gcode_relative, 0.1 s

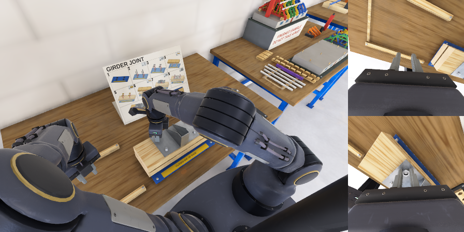R 433 44 112, 0 0 -100, 83 -56 0, 18. L 376 327 171, 0 0 -100, 35 -94 0, 29. Base. Camera 33 234 760, 54 -36 -76, -52 -85 3

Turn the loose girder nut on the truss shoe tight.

T1 G91 G1 X0.0 Y0.0 Z0.0 A0.0 B0.0 C0.0 S33.1
